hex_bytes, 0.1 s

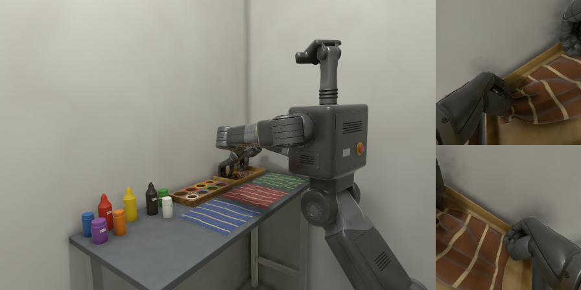R 147 430 1659, -12 99 -2, -79 -8 61, 0, tips 16 49 119, 21 56 124, 4 54 122, -12 57 122, -28 59 110. L 44 429 1501, -1 99 12, 79 8 -61, 0, tips 17 -44 121, 22 -58 125, 4 -56 123, -13 -56 122, -28 -58 110. Base. Camera 448, 0 16 99, 100 3 0

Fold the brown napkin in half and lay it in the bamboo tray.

801814802800800800FFF7F981C7F67FB7E58018007F18028007EB8017FC7F48008047F2802800800800FF37F87E87F27F781D7EE80080080080080E800800800800800800800
